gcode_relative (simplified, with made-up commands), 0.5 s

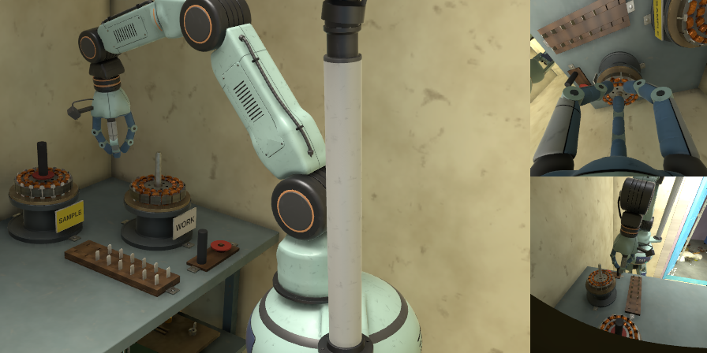R 439 -330 254, -10 -10 -99, 26 -96 7, 18, tips 0 -17 146, 15 8 146, -15 9 147. Base. Camera 6 1157 806, 5 -93 -37, -99 -8 7

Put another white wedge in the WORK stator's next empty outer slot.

G91 G1 X-3.3 Y45.7 Z-106.5 A2.9 B-2.7 C9.9 S18.5
